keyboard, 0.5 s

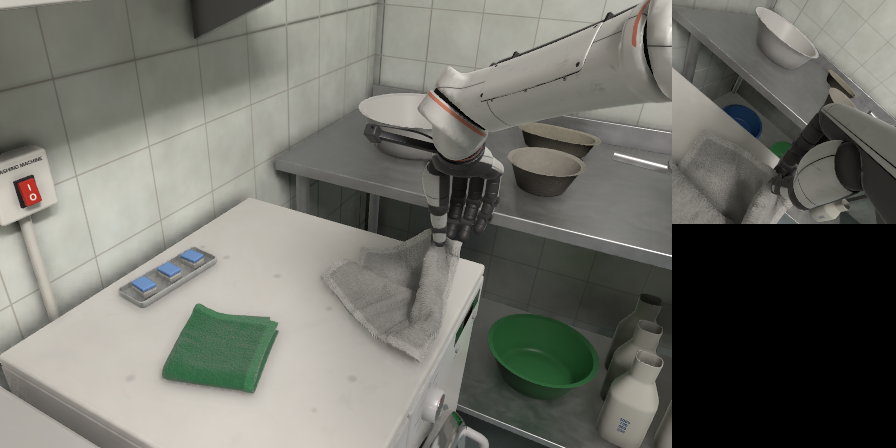R 185 438 761, 1 100 4, 35 -4 93, 0, tips 19 55 177, 24 77 179, 5 73 178, -17 70 173, -39 73 155. Camera 546, 1 49 87, 100 -2 0

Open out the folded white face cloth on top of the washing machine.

> d11 f7 w1 k1 e2
